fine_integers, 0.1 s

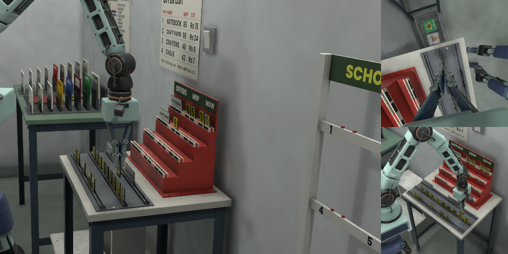R 447 -69 108, 0 -1 -100, -96 -29 0, 3. Base. Camera 509 -1495 572, 10 97 -24, 99 -9 5
44716,-6889,10763,25201,-18652,70,269,0,0,0

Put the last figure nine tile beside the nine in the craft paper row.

47891,-3271,12991,25218,-18664,45,0,-4,1,0
